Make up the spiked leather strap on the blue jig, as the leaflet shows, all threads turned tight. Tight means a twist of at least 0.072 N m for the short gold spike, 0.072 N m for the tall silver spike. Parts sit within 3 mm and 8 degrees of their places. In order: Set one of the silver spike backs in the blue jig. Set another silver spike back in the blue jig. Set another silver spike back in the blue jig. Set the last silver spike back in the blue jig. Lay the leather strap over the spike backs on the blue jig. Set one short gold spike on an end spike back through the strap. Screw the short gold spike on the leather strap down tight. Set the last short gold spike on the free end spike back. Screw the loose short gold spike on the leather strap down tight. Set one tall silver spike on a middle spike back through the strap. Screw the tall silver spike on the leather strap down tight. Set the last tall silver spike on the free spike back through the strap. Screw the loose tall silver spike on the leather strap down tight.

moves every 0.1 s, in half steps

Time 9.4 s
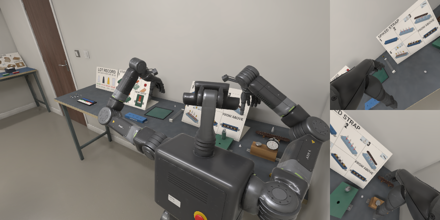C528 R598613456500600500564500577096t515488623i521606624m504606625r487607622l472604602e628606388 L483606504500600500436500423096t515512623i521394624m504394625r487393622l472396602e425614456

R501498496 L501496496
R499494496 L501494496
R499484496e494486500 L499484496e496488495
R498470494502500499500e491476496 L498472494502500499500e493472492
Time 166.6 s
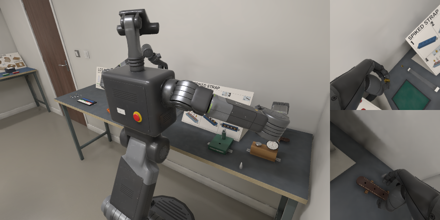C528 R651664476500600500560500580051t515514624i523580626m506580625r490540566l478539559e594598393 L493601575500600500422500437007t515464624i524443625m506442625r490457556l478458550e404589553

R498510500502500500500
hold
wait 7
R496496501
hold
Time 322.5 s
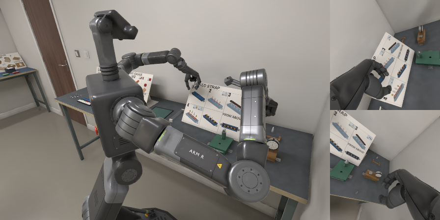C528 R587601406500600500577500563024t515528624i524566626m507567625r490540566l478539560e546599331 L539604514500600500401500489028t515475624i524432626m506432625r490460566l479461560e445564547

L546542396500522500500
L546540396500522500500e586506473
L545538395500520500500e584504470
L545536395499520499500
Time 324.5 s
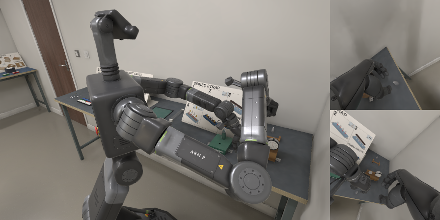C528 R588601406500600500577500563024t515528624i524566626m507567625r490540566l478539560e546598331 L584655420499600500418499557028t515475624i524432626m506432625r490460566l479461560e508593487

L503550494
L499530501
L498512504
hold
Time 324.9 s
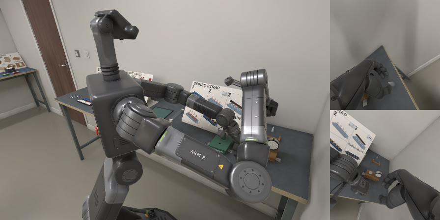C528 R587601406500600500577500563024t515528624i524566626m507567625r490540566l478539560e546598331 L585662419499600500419499559028t515475624i524432626m506432625r490460566l479461560e507597483

hold
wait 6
L496496501
hold
hold
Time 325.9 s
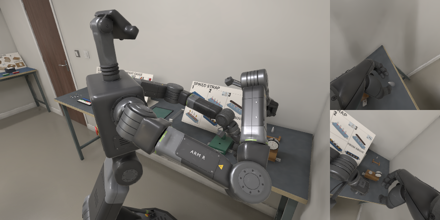C528 R587601406500600500577500563024t515528624i524566626m507567625r490540566l478539560e546598331 L585662419500600500419500559028t515475624i524432626m506432625r490460566l479461560e507597483

hold
L497510503499502499500
L497522503
L497536503
L499538501
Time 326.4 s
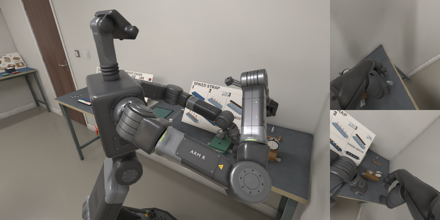C528 R587601406500600500577500563024t515528624i524566626m507567625r490540566l478539560e546598331 L585666419500600500420500559028t515475624i524432626m506432625r490460566l479461560e506600482

L499536501
L499526501
L499514501
L497508503
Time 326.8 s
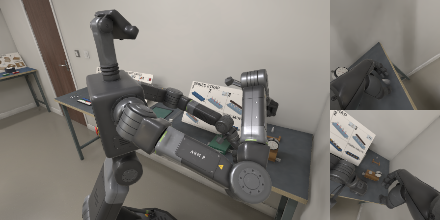C528 R587601406500600500577500563024t515528624i524566626m507567625r490540566l478539560e546598331 L585672419500600500420500560028t515475624i524432626m506432625r490460566l479461560e505603480

hold
hold
hold
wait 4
Lt500494500i500506500m500505500
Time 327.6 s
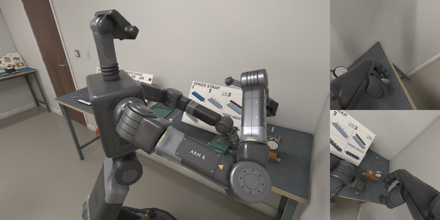C528 R587601406500600500577500563024t515528624i524566626m507567625r490540566l478539560e546598331 L585673419500600500420500560028t515475624i524432626m506432625r490460566l479461560e505603480

L499498501
Li500507500m500505500
Lt500496500i500507500m500505500
L497496500t500496500i500507500m500505500
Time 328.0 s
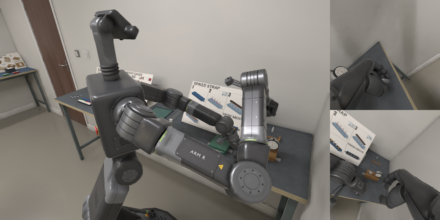C528 R587601406500600500577500563024t515528624i524566626m507567625r490540566l478539560e546598331 L585673419500600500420500559013t515468624i524441626m506439625r490460566l479461560e505603479

Lt500496500i500507499m500505500
Lt500495500i500507499m500505500
Lt501500500i500502500m500506500
Lt501496499i499502499m500501499
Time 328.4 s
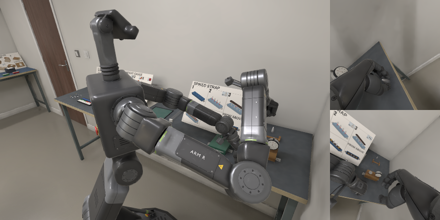C528 R587601406500600500577500563024t515528624i524566626m507567625r490540566l478539560e546598331 L585673419500600500420500560009t515468625i524445626m507444626r490460566l479461560e505603479

Lt501491497i499503498m500502498r500500499l500500498
Lr500500497
Lt500493498l501500497
Li499504499r500500497
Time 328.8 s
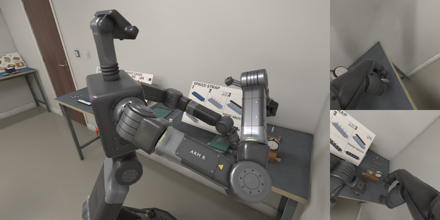C528 R587601406500600500577500563024t515528624i524566626m507567625r490540566l478539560e546598331 L585673419500600500420500560007t515466624i524445625m507442625r490460563l479461557e505603479

Lr500500497l501499497
hold
hold
Lr499499498l500499498
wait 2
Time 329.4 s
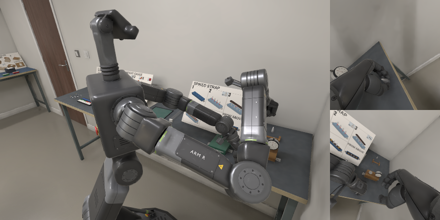C528 R587601406500600500577500563024t515528624i524566626m507567625r490540566l478539560e546598331 L585673419500600500420500560007t515466624i524445626m507442625r490459559l479459553e505603479

L497476503
L496450504501496499500
L489420518501490499500e508456547
L480404534500484500500e504446567
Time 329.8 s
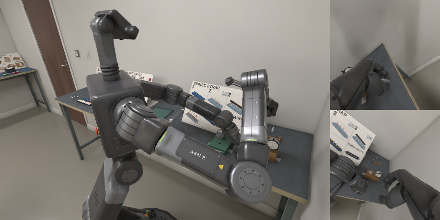C528 R588601406500600500577500563024t515528624i524566626m507567625r490540566l478539560e546598331 L584663421501600500417500556007t515466624i524445626m507442625r490459559l479459553e506599484

L472402558500482500500t501493498m499504498r500499499e494440586
L466408569499480501500t502492498i499505498l500500499
L461420582499480501500m500505498
L456428586499480501500m500504498r500499498l500499498
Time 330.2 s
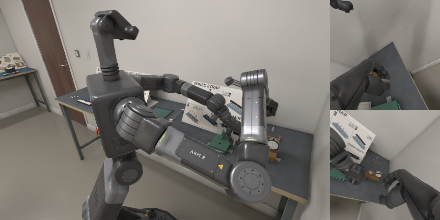C528 R587601406500600500577500563024t515528624i524566626m507567625r490540566l478539560e546598331 L578646435501600500411501545007t515466624i524445625m506443625r490458558l478459552e503589502

L456434591500480500500t501491497
L454438596500480500500e455460584
L454444596501480501500e451466577
L453446597500482503500e446468574
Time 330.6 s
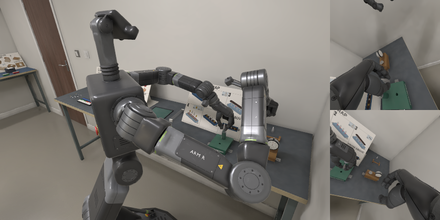C528 R587601406500600500577500563024t515528624i524566626m507567625r490540566l478539560e546599331 L569635453501600500405501532006t515465624i524445625m506443625r490458556l478458551e494582518

L451448598500482503500e440470571
L453450600499480501500e436472566
L451452601500480500500e430474563
L453452600501480501500e429472559
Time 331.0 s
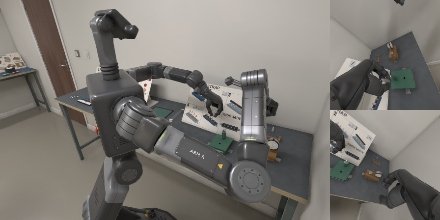C528 R587601406500600500577499563024t515528624i524566626m507567625r490540566l478539560e546598331 L560625472502600500402502520006t515465624i524445625m506443625r490458556l478458551e481577532

L450454600501480501500e428474552
L450456600500480503500e424480547
L451452601500480500500e419478544
L453458600500482500500e419480539
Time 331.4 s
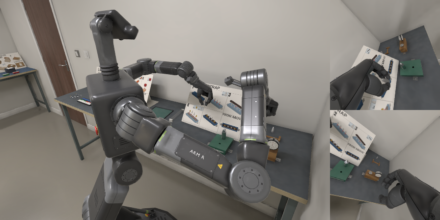C528 R587601406500600500577500563024t515528624i524566626m507567625r490540566l478539560e546598331 L550617491501600500400501506006t515465624i524445625m506443625r490458556l478458551e466572541

L451456601500480500500e419482533
L453454600499480501500e421482526
L453452597501480501500
L454452596501482501500
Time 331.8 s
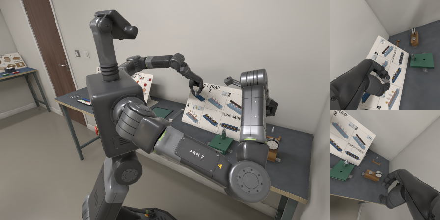C528 R587601406500600500577500563024t515528624i524566626m507567625r490540566l478539560e546598331 L541608510501600500400501493006t515465624i524445625m506443625r490458556l478458551e449569547

L461456582500484500500
L469462566500486500500
L477474543500490500500
L486482523
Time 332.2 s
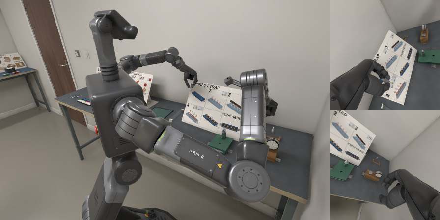C528 R587601406500600500578500563024t515528624i524566626m507567625r490540566l478539560e546598331 L535602522501600500401501485006t515465624i524445625m506443625r490458556l478458551e439568548

hold
hold
L499498499
hold
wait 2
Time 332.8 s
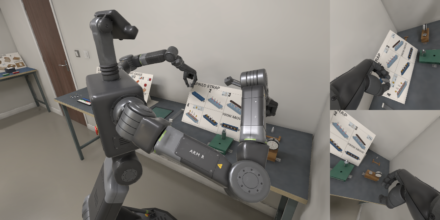C528 R587601406500600500577500563024t515528624i524566626m507567625r490540566l478539560e546598331 L535601522501600500401501485006t515465624i524445625m506443625r490458556l478458551e439567548

hold
L499498496
hold
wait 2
B500500501
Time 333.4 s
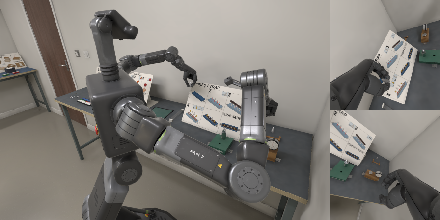C528 R587601406500600500577500563024t515528624i524566626m507567625r490540566l478539560e546598331 L535601522501600500401501485006t515465624i524445625m506443625r490458556l478458551e439567548

B504499508
B511497521
B518494535
B525492549
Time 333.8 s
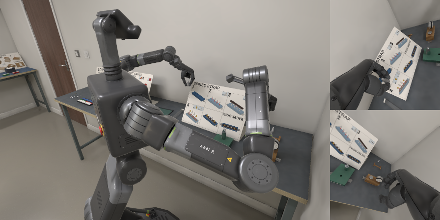C528 R592601417501600500573499569024t515528624i524566626m507567625r490540566l478539560e555598337 L532601529501600500403501477006t515465624i524445625m506443625r490458556l478458551e435567548

B531491560
B535491568
B537490572
B537490574
